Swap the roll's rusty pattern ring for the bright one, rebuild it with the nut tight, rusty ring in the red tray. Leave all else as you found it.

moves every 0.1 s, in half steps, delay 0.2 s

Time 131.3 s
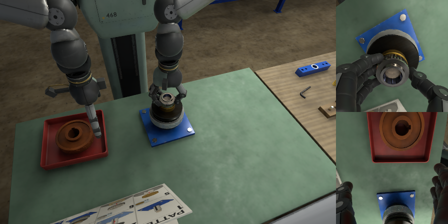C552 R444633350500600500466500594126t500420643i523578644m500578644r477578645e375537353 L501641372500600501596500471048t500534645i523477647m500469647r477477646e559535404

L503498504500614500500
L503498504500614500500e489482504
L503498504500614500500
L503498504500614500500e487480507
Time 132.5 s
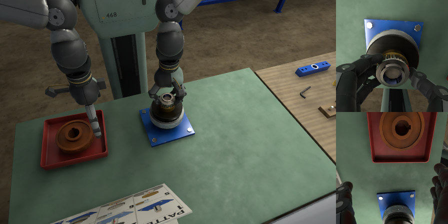C552 R444633350500600500466500594126t500420643i523578644m500578644r477578645e375537353 L502641372500600499403500477048t500534645i523477647m500469647r477478646e551523408

L500498502500542502500
L501498504500514502500
L501500504500502500500
hold
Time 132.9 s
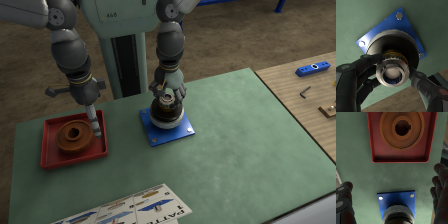C552 R444633350500600500466500594126t500420643i523578644m500578644r477578645e375537353 L502641372500600499405500532048t500534645i523477647m500469647r477478646e549520409

L500498502500504500500
L500500502500522500500
L500500502500540500500
L500498502500558500500e486490501
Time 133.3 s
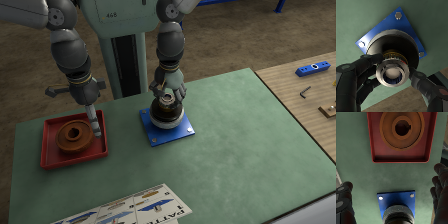C552 R444633350500600500466500594126t500420643i523578644m500578644r477578645e375537353 L502641372500600499406500533048t500534645i523477647m500469647r477478646e549520409

L498500502500572502500
L498500502500576502500
L498498502500574500500e482488502
L498500502500566500500
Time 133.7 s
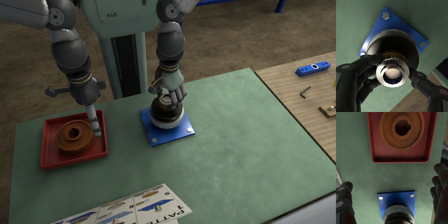C552 R444633350500600500466500594126t500420643i523578644m500578644r477578645e375537353 L502641372499600499427500568048t500534645i523476647m500469647r477478646e547518409

L499500504500552500500
L499498504500532502500
Li500516495m500520495r500512497
hold
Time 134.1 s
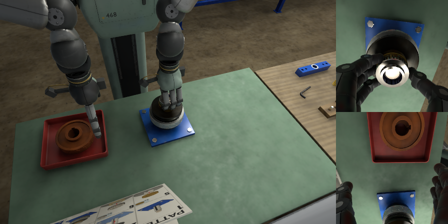C552 R444633350500600500466500594126t500420643i523578644m500578644r477578645e375537353 L501641372500600499465501594049t500534645i523477646m500468647r477478646e544516410

hold
L498500502502502500500t500477494i500512497m500515497r500509498
L498500502502496500500t500492499i500504499m500505499r500503499
L501500504500494500500t500501500i500499500m500499500r500500499
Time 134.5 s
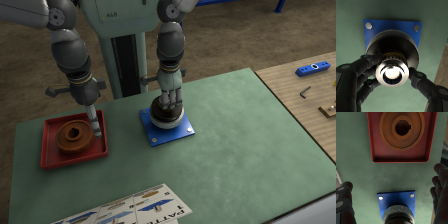C552 R444633350500600500466500594126t500420643i523578644m500578644r477578645e375537353 L501641372499600499468500595049t500534645i523477646m500468647r477478646e544516410

L501500504500490500500r500499500
L501500504500480500500t500501500i500499500m500499500
L501500504500466500500t500501500i500499500
L501500504500442500500t500503500i500497500m500497500r500499500
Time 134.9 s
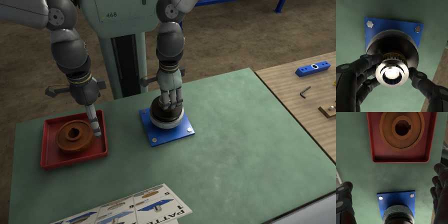C552 R444633350500600500466500594126t500420643i523578644m500578644r477578645e375537353 L501641372500600500461500592052t500536645i523476647m500466647r477476646e544517410

L503498504500420500500t500507500i500491500m500494500r500493500e513512495
L503498504498404500500t500510500i500482499m500489499r500484499
L501498504498394498500t500510500i500483499r500482499
L500498502500396500500t500506500i500489500m500495500r500488500e513516493
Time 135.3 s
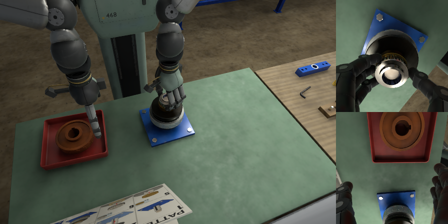C552 R444633350500600500466500594126t500420643i523578644m500578644r477578645e375537353 L501641372499600500427500568057t500538645i523472647m500463647r477473647e547518409

L500498502500402500500t500502500m500500501
L500500502500420500500t500499500m500502500
L500500502500444500500
L502498502500470498500
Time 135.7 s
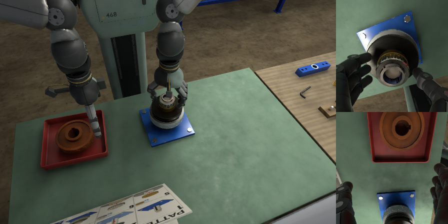C552 R444633350500600500466500594126t500420643i523578644m500578644r477578645e375537353 L502641372500600499400500497073t500546645i523457646m500455647r477457646e550522408

hold
Lt500499500
hold
Lt500498500i500502500m500502500r500502500
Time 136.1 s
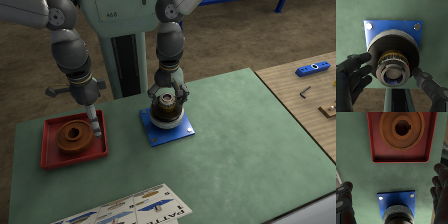C552 R444633350500600500466500594126t500420643i523578644m500578644r477578645e375537353 L502641372500600500404500471070t500545645i523456647m500458646r477457647e551523408

L501500504500502500500t500495500i500505500m500505500r500505500
L501500504500506500500t500492500i500509500m500509500r500509500
L500498502500508500500t500489500i500511500m500511500r500511500
L500498502500508500500t500488500i500512500m500512500r500512500
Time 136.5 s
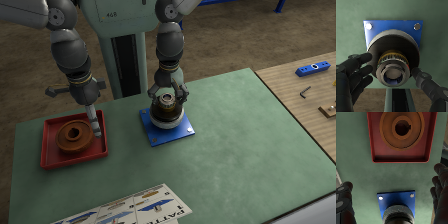C552 R444633350500600500466500594126t500420643i523578644m500578644r477578645e375537353 L502641372500600500404500472066t500543645i523459647m500460646r477459647e551523408

L500498502500506502500t500488500i500512500m500512500r500512500
L500500502500508500500t500502500i500512500m500499500r500512500
L501500504500514500500i500512500r500512500
L501500504498522500500i500512500r500512500
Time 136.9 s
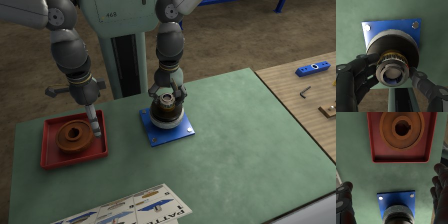C552 R444633350500600500466500594126t500420643i523578644m500578644r477578645e375537353 L501641372500600500402500478052t500536646i523474647m500467647r477474647e551523408

L500500502498536502500t500492498i500501499m500504499r500500499
L498498500500548502500t500480496i500507497m500510498r500505497e490492502
L496498499500556500500t500469491i500513494m500515497r500508496
L498498500500558500500t500469491i500518494m500515497r500511496
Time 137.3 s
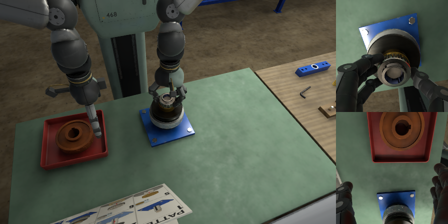C552 R444633350500600500466500594126t500420643i523578644m500578644r477578645e375537353 L502641373500600499400500499052t500538645i523476648m500468646r477480647e551522408

L500498500500554502500t500471491i500518494r500512496
L500498502500550502500m500516496r500513495
L500498500498534500500i500518494m500517496r500511496
Li500520493r500508497
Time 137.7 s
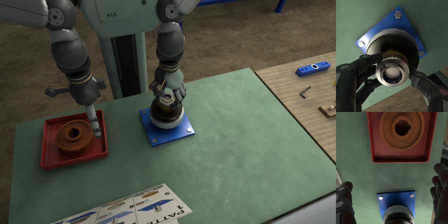C552 R444633350500600500466500594126t500420643i523578644m500578644r477578645e375537353 L502641373500600500407500538049t500534645i523475647m500468646r477481646e549520409

Lr500506498
hold
L498498498500506502500
L498498498500520502500
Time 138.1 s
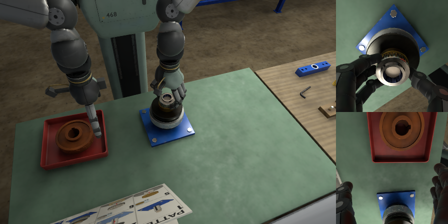C552 R444633350500600500466500594126t500420643i523578644m500578644r477578645e375537353 L502641373500600499411500546049t500534644i523474647m500468646r477483645e548520409

L498498498500536500500e488492500
L497498496500546500500
L495498497500550502500r500503499
L495498497500550502500
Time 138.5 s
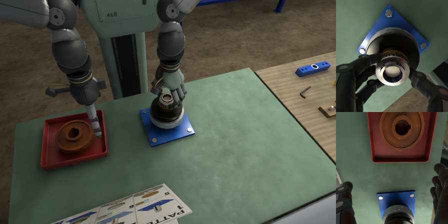C552 R444633350500600500466500594126t500420643i523578644m500578644r477578645e375537353 L502641373500600500420500559048t500534644i523473647m500468646r477485645e548519409

L493498493498544502500i500524493m500517496r500499500
L491498494498528502500
L491498496500514502500i500526492r500497501
hold
